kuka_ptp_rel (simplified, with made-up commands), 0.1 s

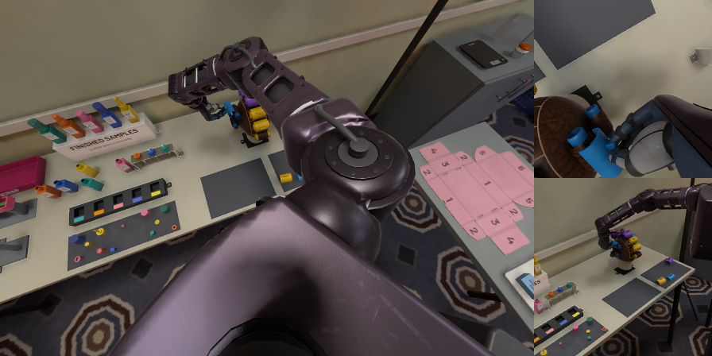R joints 76 33 -110 55 69 -71 -41, 548 -356 993, -11 -88 -46, 24 42 -88, 1, tips 13 32 104, 20 46 105, 6 45 105, -8 36 47, -18 35 43. Torso joints 853. Base. Head -51 66. Camera 89 -49 1551, 25 -31 -91, -78 -63 0

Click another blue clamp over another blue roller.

GRIP(0.0)
